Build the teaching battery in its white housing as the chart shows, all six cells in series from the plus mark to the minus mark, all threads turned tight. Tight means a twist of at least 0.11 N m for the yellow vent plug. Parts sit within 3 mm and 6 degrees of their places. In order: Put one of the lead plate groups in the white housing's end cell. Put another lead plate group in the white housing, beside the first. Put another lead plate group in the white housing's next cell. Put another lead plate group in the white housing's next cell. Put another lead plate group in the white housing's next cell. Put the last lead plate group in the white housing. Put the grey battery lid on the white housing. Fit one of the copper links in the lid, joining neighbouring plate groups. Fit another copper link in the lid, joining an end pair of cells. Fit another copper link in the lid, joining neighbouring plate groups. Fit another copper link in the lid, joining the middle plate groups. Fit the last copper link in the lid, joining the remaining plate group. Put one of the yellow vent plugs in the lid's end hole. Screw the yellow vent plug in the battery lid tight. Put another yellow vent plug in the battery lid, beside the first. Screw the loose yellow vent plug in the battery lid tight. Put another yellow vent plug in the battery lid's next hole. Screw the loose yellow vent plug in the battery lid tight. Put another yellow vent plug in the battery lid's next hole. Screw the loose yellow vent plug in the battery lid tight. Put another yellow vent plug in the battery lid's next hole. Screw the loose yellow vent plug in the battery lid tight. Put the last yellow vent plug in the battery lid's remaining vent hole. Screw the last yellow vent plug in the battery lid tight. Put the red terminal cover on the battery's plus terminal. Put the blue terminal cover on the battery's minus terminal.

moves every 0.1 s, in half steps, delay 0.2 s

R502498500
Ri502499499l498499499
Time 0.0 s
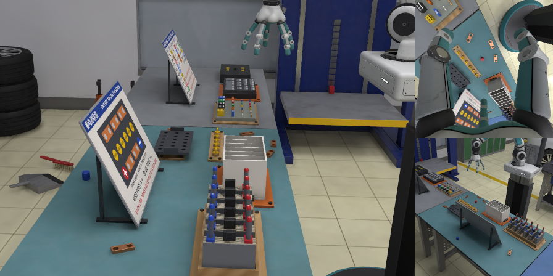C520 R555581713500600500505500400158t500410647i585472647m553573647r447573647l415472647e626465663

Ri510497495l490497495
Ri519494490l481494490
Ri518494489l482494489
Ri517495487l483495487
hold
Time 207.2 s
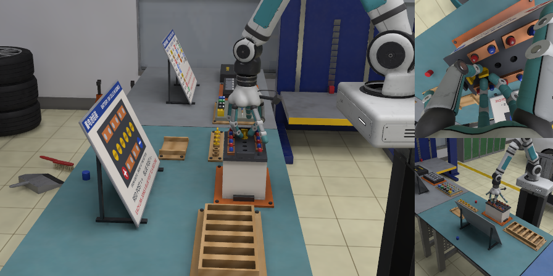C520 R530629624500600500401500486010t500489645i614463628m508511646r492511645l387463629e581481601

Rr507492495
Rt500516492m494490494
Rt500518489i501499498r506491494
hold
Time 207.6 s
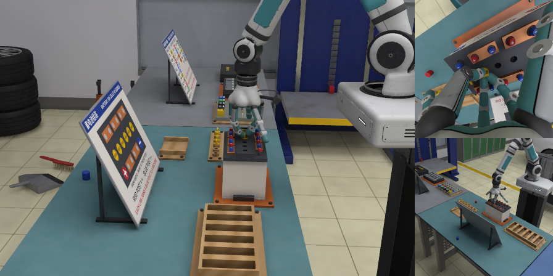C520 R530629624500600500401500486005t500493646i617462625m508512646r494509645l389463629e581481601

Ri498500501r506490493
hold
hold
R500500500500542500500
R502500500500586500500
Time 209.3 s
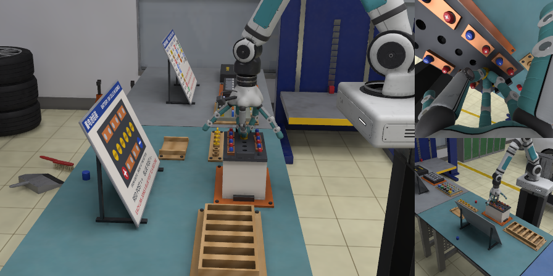C520 R530629624500600500544500590006t500494646i613463628m511507646r500514645l389463629e580481601

R500500506500560502500m490496495r497485495
R502500506500522500500
Rt500515490m489497496r494485496
Rm489498496
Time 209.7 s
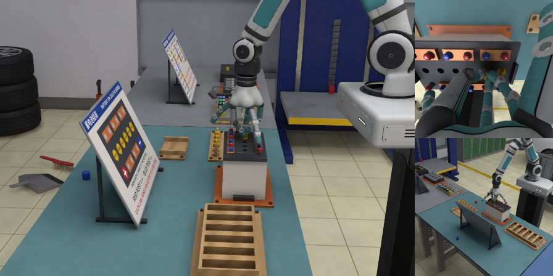C520 R530629623500600500584500553007t500495646i612464629m512506645r504515644l389463629e580481601

Rt500511493m494497497r498491497
R502498506t500504498m497499499r499496499
Rt500499500m500501500r499500500
Rm500501500r498500500
R500498506m500501500r499501500
Rt500500499m500502500r498501500
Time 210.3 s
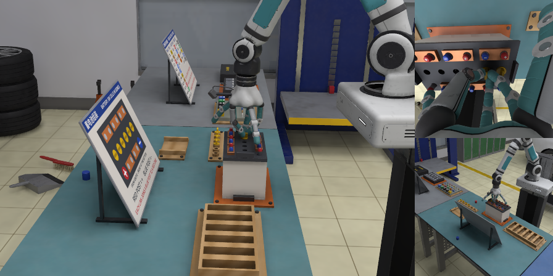C520 R530629624500600500585500553011t500492646i612464629m514506646r504516644l389463629e580481601

R500494506t500498499m501503500r497502500
R500476506t500491499m501507500r492504500
R498456508502496502500t500489500i501500500m499507501r491505502l499500500
R495448524500478500500t500491500i500500501m498506501r489499502l500500501
R493454546500458500500t500497501i501500500m497503501r492496502l500500501
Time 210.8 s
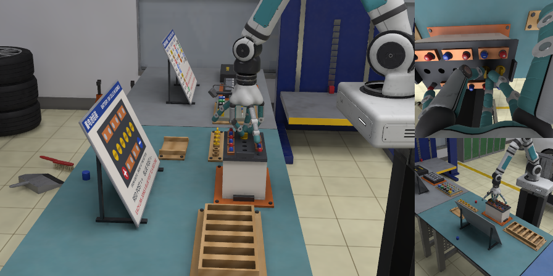C520 R530626624500600500585500553018t500486646i612464629m514510646r499519644l389463629e584479600

R484474570500438500500r496495501l500501500
R479496583500422500500t500502500m498500500l499500500
R477514589500414498500t500501500r500498500
R479520589500412500500
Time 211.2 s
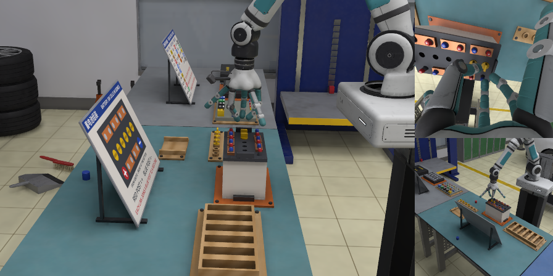C520 R527618636500600500560500580022t500481647i614463629m512515647r490516647l388464630e585480604

R479528585500412500500
R481534583502412500500
R482542581502410502500
R482550579502408502500
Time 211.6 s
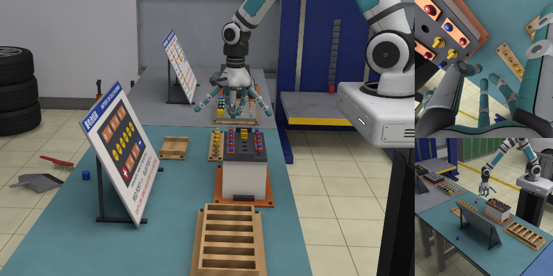C520 R522624655501600499498501600020t500482646i613464629m511515646r490515647l387463629e577488616

R482558579502408500500
R482560577502406500500
R482562577500406502500
R482560575500410502500
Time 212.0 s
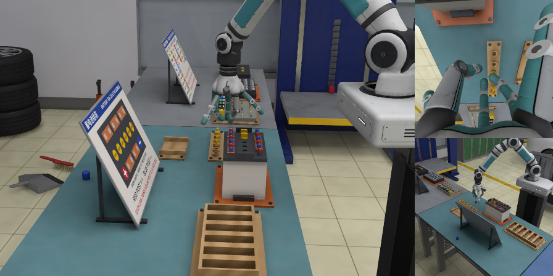C520 R517636673501600500434501575020t500482646i613464629m511515646r490515647l387463629e569501628

R484556570502416502500
R488544554502432502500
R491530536502454500500
R496512516502476500500
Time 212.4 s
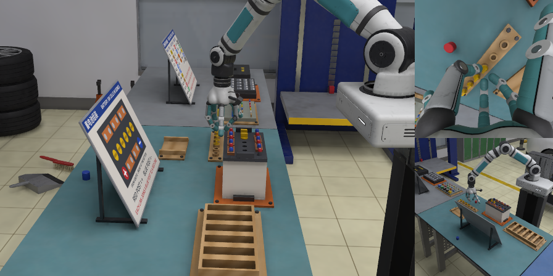C520 R513649689500600499402500520020t500482646i613464629m511515646r490515647l387463629e565516639

hold
hold
R502498498
hold
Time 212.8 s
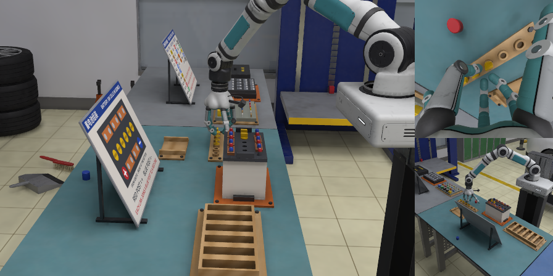C520 R512652692500600499400500504020t500482646i613464629m511515646r490515647l387463629e564519640

hold
hold
R502496496
hold
hold
